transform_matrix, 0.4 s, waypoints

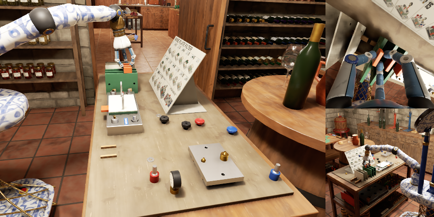R 686 198 146, 20 1 -98, -1 -100 -1, 21, tips 0 -18 146, 16 9 147, -17 10 146. Base. Camera 594 -962 479, 22 87 -45, 97 -23 4
matrix: 0.979 -0.008 0.204 0.686 -0.010 -1.000 0.008 0.198 0.204 -0.010 -0.979 0.146; gripper: 0.021; thumb: 0.000 -0.018 0.146; index: 0.016 0.009 0.147; middle: -0.017 0.010 0.146
base: 0.000 0.000 0.000

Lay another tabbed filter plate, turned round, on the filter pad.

matrix: 0.979 -0.008 0.203 0.686 -0.010 -1.000 0.009 0.198 0.203 -0.010 -0.979 0.146; gripper: 0.011; thumb: 0.000 -0.017 0.147; index: 0.009 0.005 0.147; middle: -0.012 0.007 0.146
